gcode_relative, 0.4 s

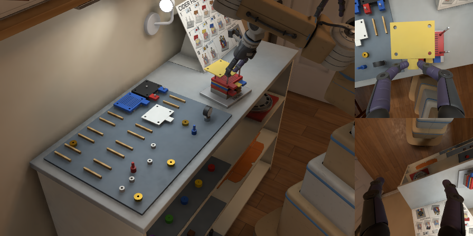R 387 -132 267, 0 0 -100, 0 100 0, 126, tips 0 -74 146, 0 74 147. L 410 292 147, 36 10 -93, 26 -96 0, 16, tips 0 15 145, 0 -18 146. Base. Camera -502 1074 871, 67 -41 -62, -52 -86 0

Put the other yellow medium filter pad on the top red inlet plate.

T1 G91 G1 X0.2 Y-1.1 Z-0.2
T2 G91 G1 X13.5 Y-39.7 Z-3.5 A0.7 B0.3 C0.6 S1.8
